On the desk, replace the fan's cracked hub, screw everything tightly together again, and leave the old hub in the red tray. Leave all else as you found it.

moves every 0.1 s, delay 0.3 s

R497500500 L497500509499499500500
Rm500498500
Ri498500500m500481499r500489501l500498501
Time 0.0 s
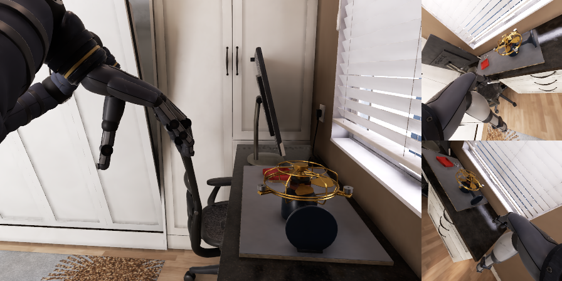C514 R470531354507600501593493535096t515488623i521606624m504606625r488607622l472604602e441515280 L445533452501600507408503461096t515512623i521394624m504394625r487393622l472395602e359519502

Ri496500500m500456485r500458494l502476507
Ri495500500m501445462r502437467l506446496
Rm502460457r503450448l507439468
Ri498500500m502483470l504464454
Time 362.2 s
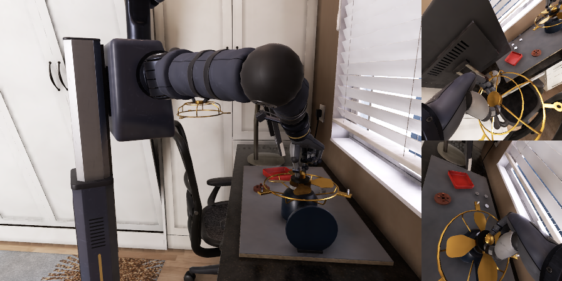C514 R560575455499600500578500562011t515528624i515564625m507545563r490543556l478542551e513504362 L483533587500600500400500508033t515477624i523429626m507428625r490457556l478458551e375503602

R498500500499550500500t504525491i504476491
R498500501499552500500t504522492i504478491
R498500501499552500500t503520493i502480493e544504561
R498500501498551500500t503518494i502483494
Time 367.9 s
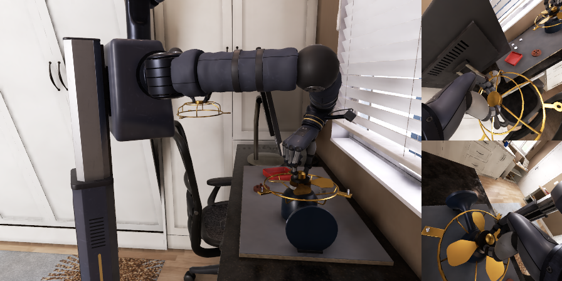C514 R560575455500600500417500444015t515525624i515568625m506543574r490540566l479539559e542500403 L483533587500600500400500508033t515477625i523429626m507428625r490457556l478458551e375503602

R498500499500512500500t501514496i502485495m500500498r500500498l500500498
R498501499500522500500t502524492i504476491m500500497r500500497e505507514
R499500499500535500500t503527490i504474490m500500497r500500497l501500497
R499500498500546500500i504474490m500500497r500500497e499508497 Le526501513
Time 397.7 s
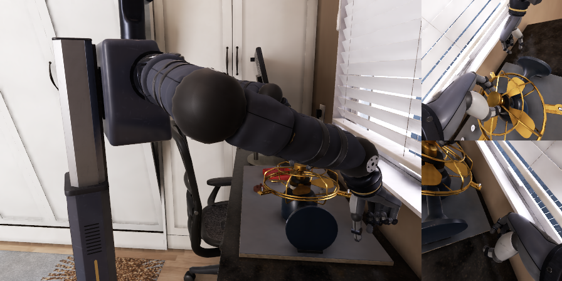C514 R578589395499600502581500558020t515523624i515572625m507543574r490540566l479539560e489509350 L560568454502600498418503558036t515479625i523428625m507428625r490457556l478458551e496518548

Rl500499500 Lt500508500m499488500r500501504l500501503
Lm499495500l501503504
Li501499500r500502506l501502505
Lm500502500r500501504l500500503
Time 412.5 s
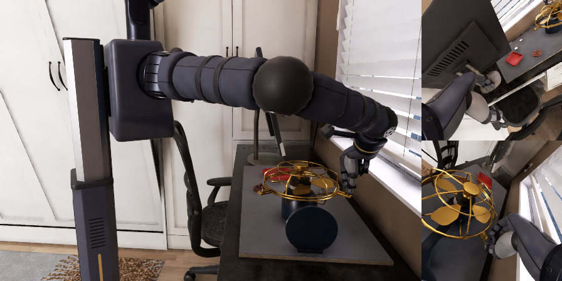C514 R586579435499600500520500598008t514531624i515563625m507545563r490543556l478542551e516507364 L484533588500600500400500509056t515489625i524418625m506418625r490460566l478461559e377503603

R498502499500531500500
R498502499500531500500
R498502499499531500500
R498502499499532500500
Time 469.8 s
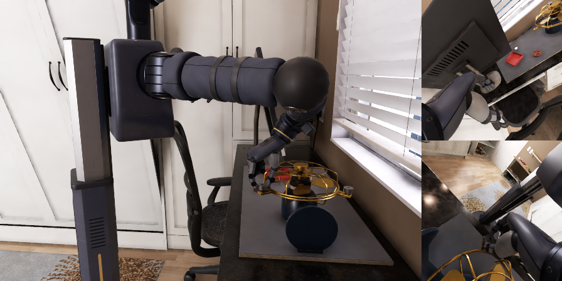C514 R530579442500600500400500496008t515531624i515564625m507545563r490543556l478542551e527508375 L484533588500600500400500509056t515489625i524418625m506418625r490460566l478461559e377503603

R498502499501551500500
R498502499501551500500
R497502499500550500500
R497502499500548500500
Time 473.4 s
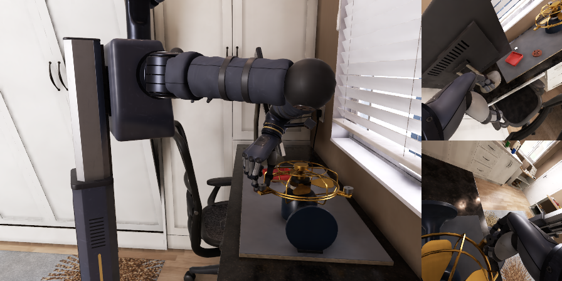C514 R530579442500600500428500431018t515524624i515570625m507543574r490540566l478540559e534508384 L484533588500600500400500509056t515489625i524418625m506418625r490460566l478461559e377503603

hold
Rt500505500i500496500
R499501500
R499501500500501500500t500505500i500496500
Rt500504500i500496500
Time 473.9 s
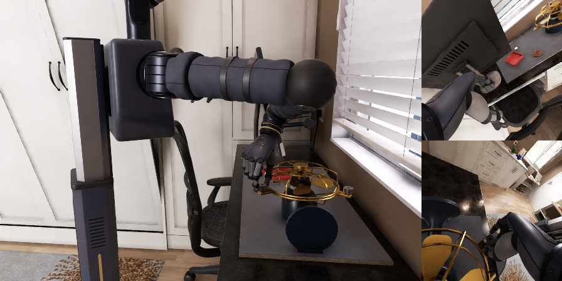C514 R530579442500600500431500427018t515524624i515570625m507543574r490540566l479539560e534508385 L484533588500600500400500509056t515489625i524418625m506418625r490460566l478461559e377503603

R498501499500501500500i500496500
R498501499500503499500t500503499i500498499
R499501499500511499500t501510497i501491497m500501498r500500498l500500498
R499501499500522500500t502518494i503484495m500500497r500500497e503499505
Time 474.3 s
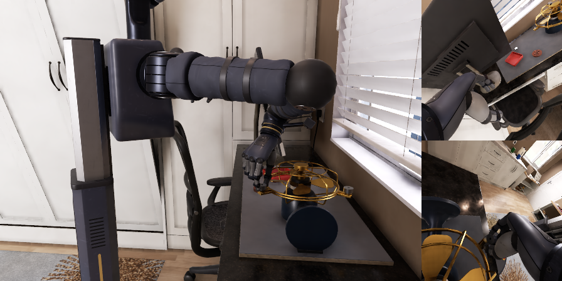C514 R530579442499600500431500428010t515529625i515566625m507543574r490540566l479539560e534508386 L484533588500600500400500509056t515489625i524418625m506418625r490460566l478461559e377503603

R498501499500535500500t502518494i502483495m500500497l501500497
R498500499500544500500t503519494i502483495m500500497r500500497
R498500498500548500500t503518494i502483494m500500497r500500497l501501497
R498500499500549500500m500500497r500500497
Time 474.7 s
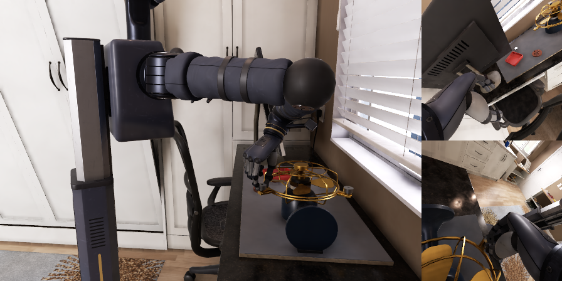C514 R530579442500600500415500447007t514531624i516564625m507543571r490540564l479539558e533508383 L484534588500600500400500509056t515489625i524418625m506418625r490460566l478461559e377503603

R498500499500549500500m500500497r500500497l500500498e485499484
R498500499500549500500t504519494m500500497r500500497l500500498
R498501499500549499500
R498500499500549499500m500500497r500501498l500501498
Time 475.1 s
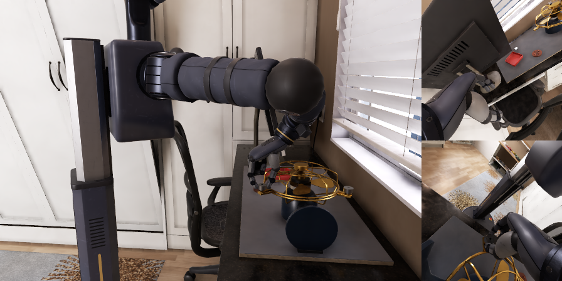C514 R530579442500600500402500517007t514531624i516563625m507543568r490540561l479540555e523508371 L484533588500600500400500509056t515489625i524418625m506418625r490460566l478461559e377504603

R498500499500549500500
R498500499501548500500
R498500499501546499500m500501499r499501499l500501499
R498500499500544499500
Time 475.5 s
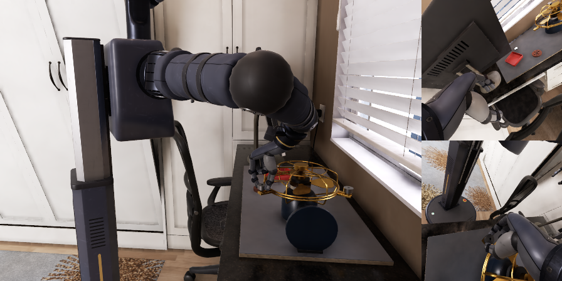C514 R530579442500600499448500585008t514531624i516563625m507544564r490541558l479540552e503506355 L484533588500600500400500509056t515489625i524418625m506418625r490460566l478461559e377503603

R498500499500538500500e499502499
R498501499500530500500r500501499l500501499
R498500500500518500500
R498500500501507500500
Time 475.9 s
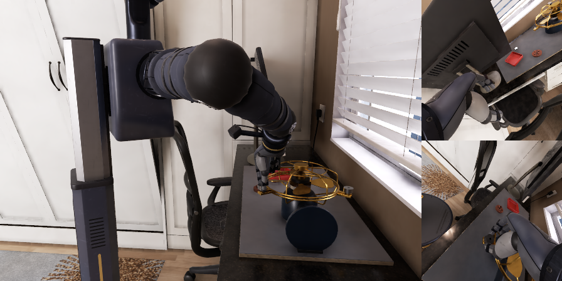C514 R530579442500600500510500600008t514531624i516563625m507545563r490542557l478541551e488503349 L484533588500600500400500509056t515489625i524418625m506418625r490460566l478461559e377503603

hold
hold
Rt504517494i502486495r500501500
R498501499499498500500t502508498i501494498
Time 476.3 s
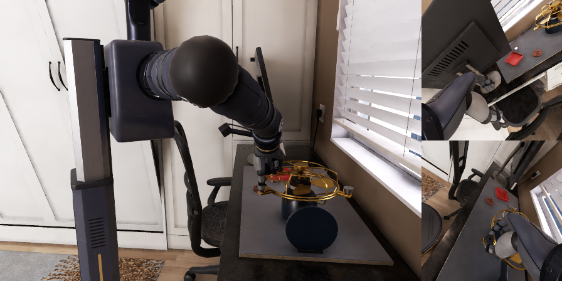C514 R530579442500600501526500597008t514531624i516563625m507545563r490542556l478542551e486503349 L484533588500600500400500509056t515489625i524418625m506418625r490460566l478461559e377504603

R498501499499489500500t500499500i500501500r500499500
R498501499500478500500t500498500i500502500r500499500
R498501499500468500500t500497500i500502500
R499501499500461500500t499497500i500503500
R499501499500455500500t499497500
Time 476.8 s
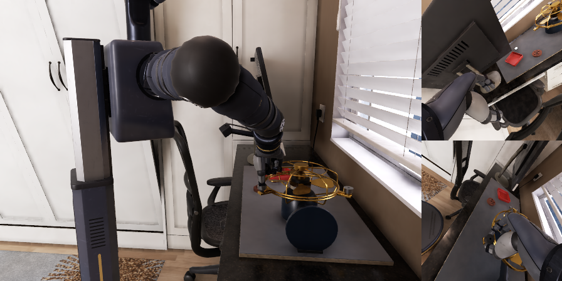C514 R530579442500600500519500598010t515530624i515564625m507545563r490543556l478542551e487503349 L484533588500600500400500509056t515489625i524418625m506418625r490460566l478461559e377504603

R498501499500452500500t500497500m500500501r500500501l500500501e561510531
R498501500500450500500i500501500m500499506r500499504l500498504
R499501499500450500500i500501500m500498507l501497504e561508541
R498502499500451500500i500502500m500499507r500499507l500499503
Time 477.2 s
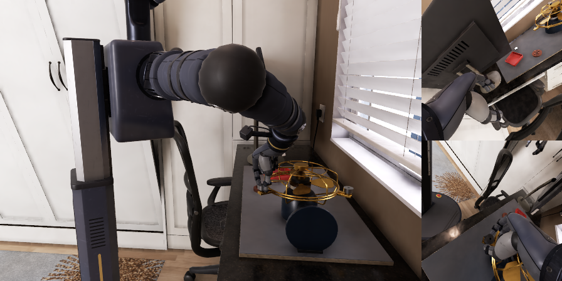C514 R530579442500600500463500593015t514526624i515568625m507545563r490542556l478542551e498505353 L484533588500600500400500509056t515489625i524418625m506418625r490460566l478461559e377504603

R499501499500451500500m499500506l501498503
R498501499499450500500r500500504l501499503e549504548
R498501499499450500500r500500502l501499503
R498500499499451499500
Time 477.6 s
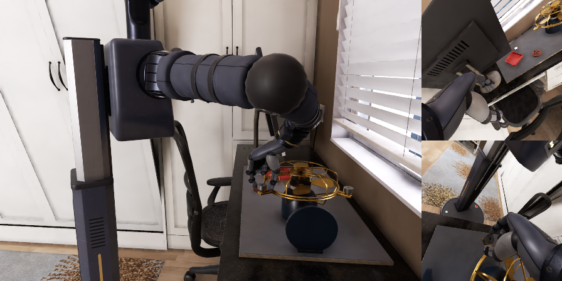C514 R530579442500600501410500543017t515524624i515569625m507543570r490541561l478540555e515508364 L484534588500600500400500509056t515489625i524418625m506418625r490460566l478461559e377503603

R498501499500452500500r500500501e532500543
R498501499499458500500l500500501
R499501499499469499500
R498501499500482500500l500501501
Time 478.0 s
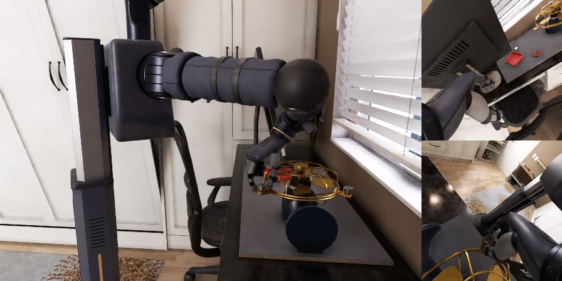C514 R530579442500600500405500469018t515524624i515571625m506543573r490540565l479538558e529509378 L484533588500600500400500509056t515489625i524418625m506418625r490460566l478461559e377503603

R498501499500493500500
hold
hold
Rt501501500
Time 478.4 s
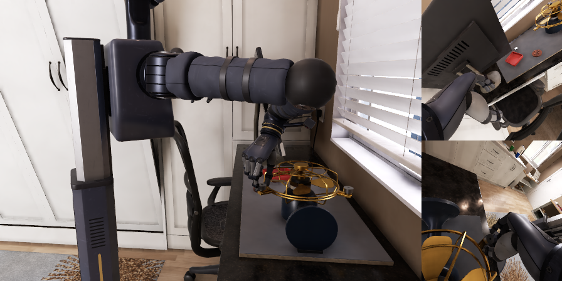C514 R530579442500600500430500428018t515524624i515571625m506543573r490541566l479539559e534508385 L484533588500600500400500509056t515489625i524418625m506418625r490460566l478461559e377503603

R499501499500501500500t501504500i500497500
Rt500504500
R498500499500501500500t500504500
Rt500504500i500497500
R498501499499503500500t500501500i500497500
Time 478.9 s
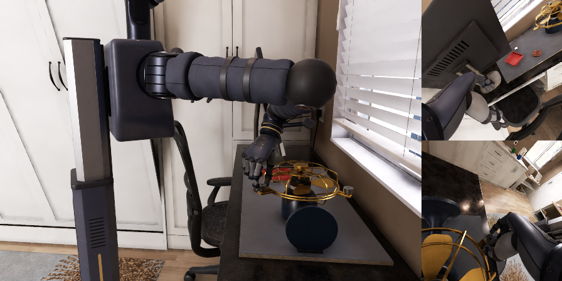C514 R530579442500600500431500428016t515525624i515570625m506543573r490541566l479539559e534508386 L484533588500600500400500509056t515489625i524418625m506418625r490460566l478461559e377503603

R498501499499512500500t500499500
R498501499500522499500i500497500
R499501499500534499500i500497500
R499501499500544500500t500501500i500499500e493500489
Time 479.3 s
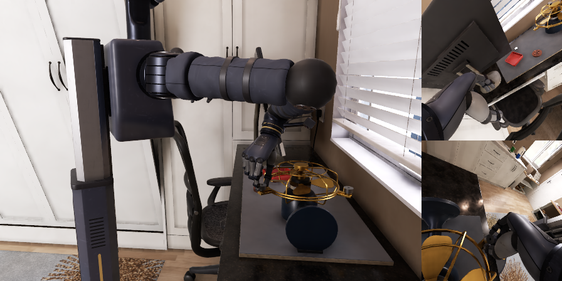C514 R530579442499600500429500429012t515528625i516567625m506543574r490541566l479539559e534508385 L484533588500600500400500509056t515489625i524418625m506418625r490460566l478461559e377503603

R499501499501548500500t500508498i500495498r500500499l500500499
R499501499500549499500t501516496i501488496m500500497r500500497l500500497
R498501499500549500500t502520494i502482494l501500497
R498500499501549500500m500500497r500500497
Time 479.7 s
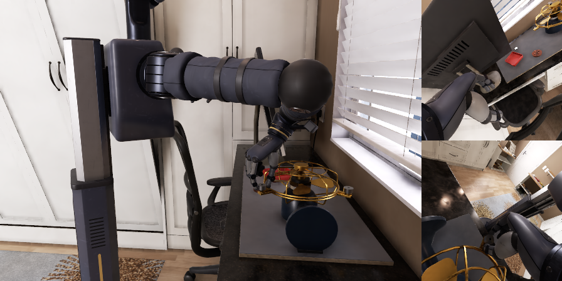C514 R530579442500600500402500480011t515528624i516565625m506543574r490541566l479539559e526508374 L484533588500600500400500509056t515489625i524418625m506418625r490460566l478461559e377503603

R498500499500549500500t502515496i502485496m500500497r500500497l501501498
R498500499500549500500t501509498i501492498m500500497l500500498
R498500499500549500500t501507498i501493498m500500497r500500497l500500498
R498501499500548499500m500500497l500500498
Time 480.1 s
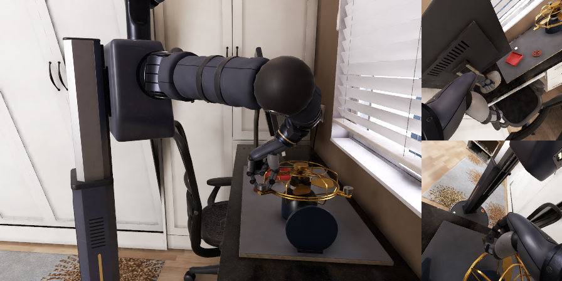C514 R530579442500600500415500552008t515530624i515564625m506543570r490540562l479539556e511508361 L484533588500600500400500509056t515489625i524418625m506418625r490460566l478461559e377503603

R498501499500546499500t501510497i502491497m500500497r500501497l500501498
R499501499501544500500t501508498i501493498m500500497l500501498
R498500499501538500500r500501498l500501498e498503499
R498500499500530500500m500501498r499501498
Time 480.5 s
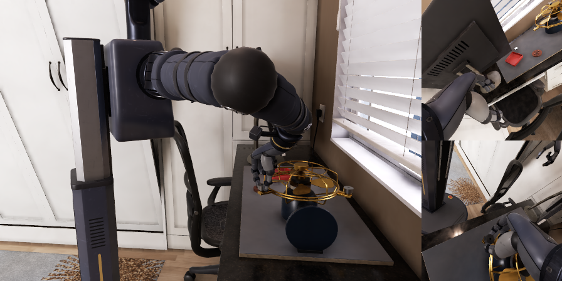C514 R530579442500600499464501593009t515530624i515564625m506543567r490540560l479540554e498505353 L484533588500600500400500509056t515489625i524418625m506418625r490460566l478461559e377503603

R498500500500518500500l500501499
R499501500500507499500m500501499r500501499
Rr500501499
R498500499500500500500t501510497i501492498
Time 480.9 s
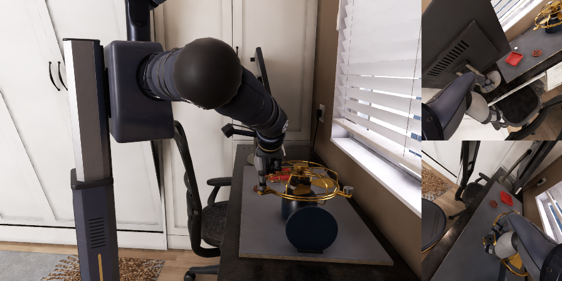C514 R530579442500600500520500598009t515530624i515565625m506544564r490542557l478541551e487503349 L484533588500600500400500509056t515489625i524418625m506418625r490460566l478461559e377504603

Rt501512497i502490498
Rt501508498i501493498
Ri501494498
R498501499t500503499i500498499
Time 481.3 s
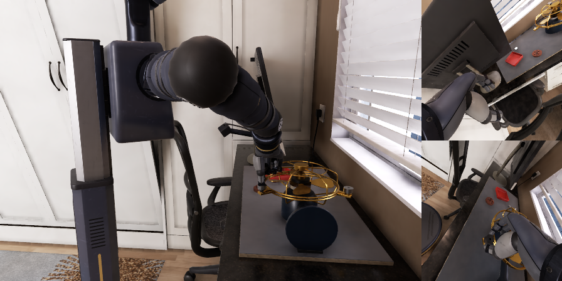C514 R530579442500600500526500597010t515529624i515564625m506545563r490543556l478542551e486503349 L484533588500600500400500509056t515489625i524418625m506418625r490460566l478461559e377504603

R498501499500499500500t499500500i500501500
R498501499500492500500t500499500i500502500
R498502499500482500500t500498500i500503500
R499502499500471500500t500497500i500504500
R499501498500462500500i500502500
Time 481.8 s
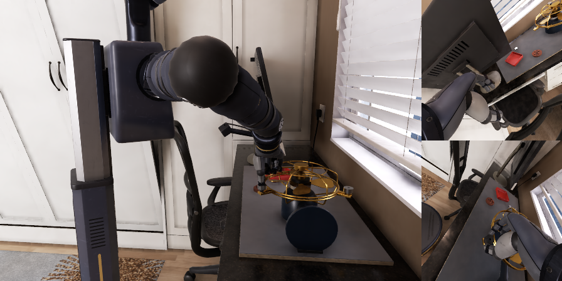C514 R530579442500600500521500598012t515528624i516565625m506545563r490543556l478542551e486503349 L484533588500600500400500509056t515489625i524418625m506418625r490460566l478461559e377504603

R498501499500456500500t500497500m500499504r500500503l500499503e554511523
R498501499500453500500i499501500m500498507r500499504
R499501499500451500500m500499508r500498507l501498506e562509534
R499501499500450500500m500500506l500499503
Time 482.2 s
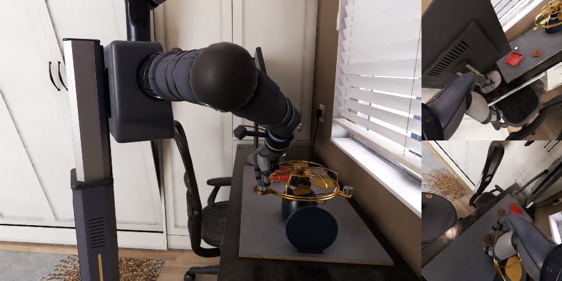C514 R530579442500600500477500597016t515525624i516569625m506545563r490543556l478542551e493505351 L484533588500600500400500509056t515489625i524418625m506418625r490460566l478461559e377504603

R499501499500450499500m500501504r500500503l500500503
R497502499499451500500m500500502r500500502l500500502e554506545
R498501499499451500500m500501502r500500502
R499500499499451499500
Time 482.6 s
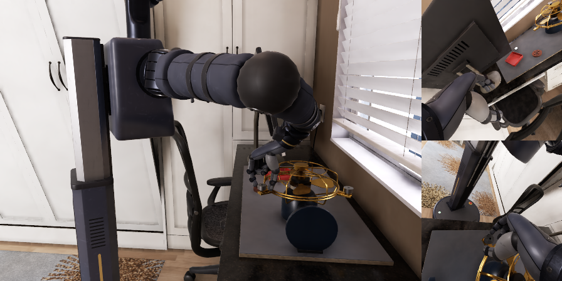C514 R530579442500600501412500548018t515524624i515570625m506543572r490541563l478540557e514508363 L484533588500600500400500509056t515489625i524418625m506418625r490460566l478461559e377502603

R498501499499451500500r500500502l501500501
R498501499499450500500e535503546
R498501499500455500500
R498501499500466500500i500500501l500499501
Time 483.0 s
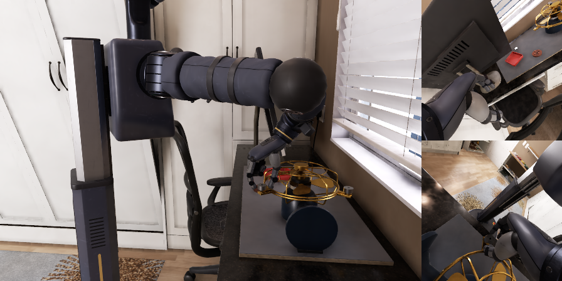C514 R530579442500600500401500484018t515524624i515570625m506544574r490541565l478540558e525508373 L484533588500600500400500509056t515489625i524418625m506418625r490460566l478461559e377503603

R498501499499478500500e516501526
R498501499499490500500
hold
hold
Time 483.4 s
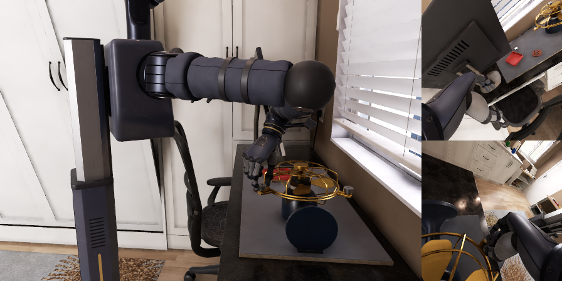C514 R530579442500600501428500431018t515524624i515570626m506544574r490541566l479539559e533509384 L484533588500600500400500509056t515489625i524418625m506418625r490460566l478461559e377503603

Rt500503500i500494499
R499501500500501499500t500505500i500493499
Ri500494500
R498501500500501500500t500504500i500497500
Rt500501500i500498500
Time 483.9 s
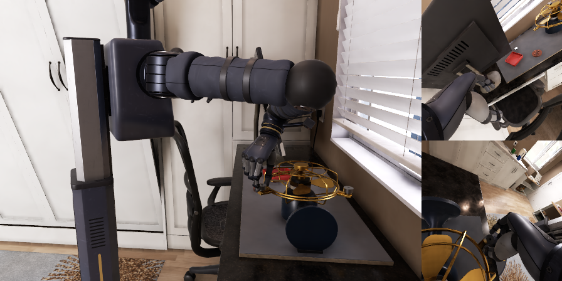C514 R530579442500600500431500427015t515525624i515567625m506544574r490541566l478539560e534508386 L484533588500600500400500509056t515489625i524418625m506418625r490460566l478461559e377503603

R499501499500503500500t501507498i501492497m500500499r500500498l500501499
R499501499500511500500t501514496i502485495m500500497r500500497l501500497
R498501499500522500500t502518494i503482493l501501497
R499501499500535499500m500500497r500500497
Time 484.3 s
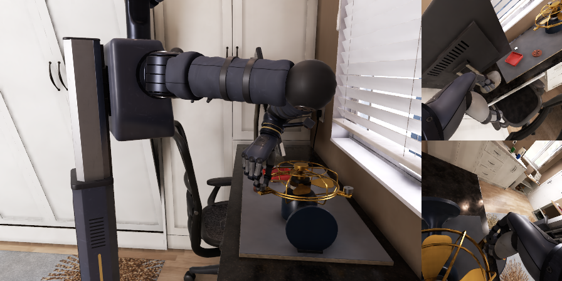C514 R530579442500600500430500428011t515528624i515565626m506544574r490541566l478539560e534509386 L484533588500600500400500509056t515489625i524418625m506418625r490460566l478461559e377503603

R499500499500545499500t502518494i503482494m500500497r500500497l501500498e493500490
R498500499500548500500m500500497r500500497l500500498
R498500499500548500500m500500497r500500497l500500498
R499501499500549500500m500500497r500500497l500500498
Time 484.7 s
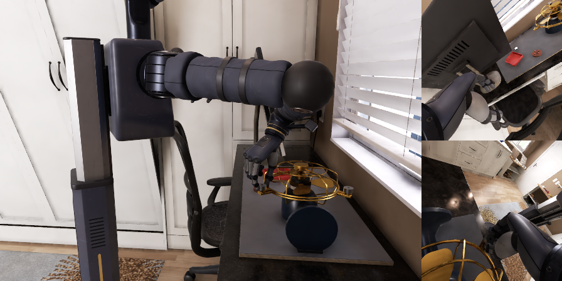C514 R530579442500600500407500462008t515531624i515563625m506544571r490541563l479540557e529509377 L484533588500600500400500509056t515489625i524418625m506418625r490460566l478461559e377503603

R499500499500549500500
R498500499501549499500t503518494m500500497r500501497l500501498
R498501499501549499500
R498501499500549500500
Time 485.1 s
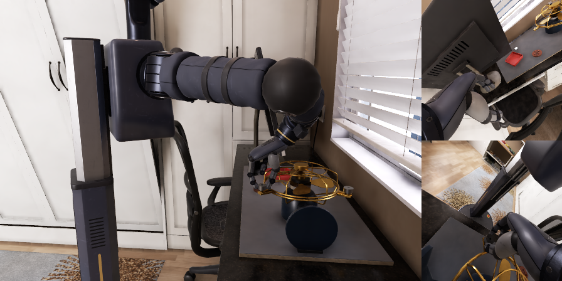C514 R530579442500600499404500527008t514531624i515563625m507544567r490541559l479540554e520508367 L484533588500600500400500509056t515489625i524418625m506418625r490460566l478461559e377503603

R498500499500548500500m500501498r499501499l500501499
R498500499500546500500
R498501499500544500500
R498501499500538499500e498503499 Le524499512
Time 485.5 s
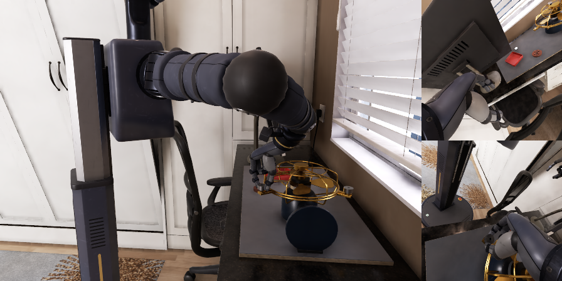C514 R530579442500600499456500590008t514531624i515563625m507544564r490541557l478541552e498505353 L484533588500600500400500509056t515489625i524418625m506418625r490460566l478461559e377503603

R498500499500530499500
R499500499501518500500
R498501500501507500500
hold
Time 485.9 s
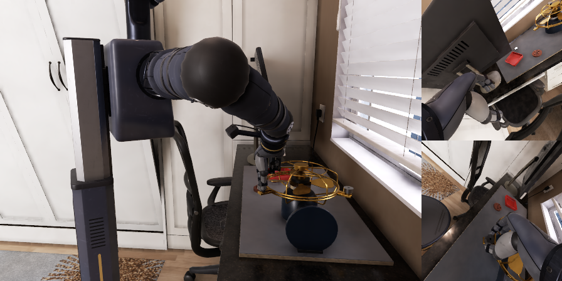C514 R530579442500600499515501599008t514530624i515563625m507545563r490542556l478542551e487504349 L484533588500600500400500509056t515489625i524418625m506418625r490460566l478461559e377503603

R498500499
hold
Rt503517495i502484495r500501499
Rt501508498i501493498
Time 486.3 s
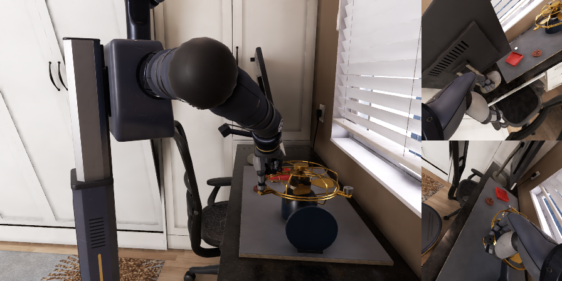C514 R530579442500600501526499597009t514530624i515562625m507545563r490542556l478542551e486503349 L484533588500600500400500509056t515489625i524418625m506418625r490460566l478461559e377503603

R498501499499499500500t500499500i500501500r500499500
R498501499499492500500t500498500i500502500r500499500
R498501499500482500500t500497500i500503500
R499501499500472500500t500497500i500503500
R499502499500464500500t500496500i500504500m500500502r500500503l500499501
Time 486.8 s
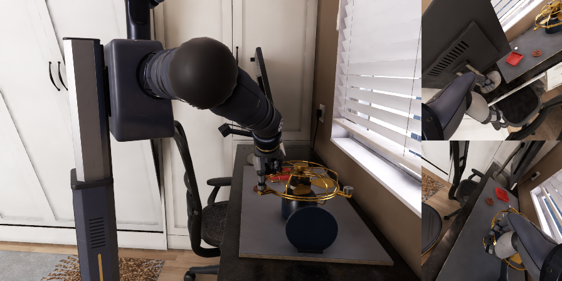C514 R530579442500600500524500597011t514529624i515564625m507545563r490542556l478542551e487503349 L484533588500600500400500509056t515489625i524418625m506418625r490460566l478461559e377503603

R499502499500458500500m500499506r500499503l500499503
R498501499500454500500i500503500r500499507
R498500499500451500500m500500506l501499506
R498501499500450500500m500500503e561507538
